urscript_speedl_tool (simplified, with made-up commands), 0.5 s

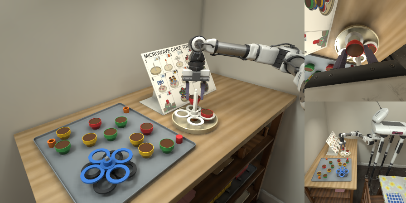R 174 387 790, -3 98 -20, 99 0 -13, 51. Base. Camera 482, -2 46 89, 100 4 0

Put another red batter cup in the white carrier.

speedl(in_tool([0.002, 0.002, 0.009, 0.00, 0.00, 0.00]), a=5)
rq_move(146)
set_base([0.000, 0.000, 0.000])
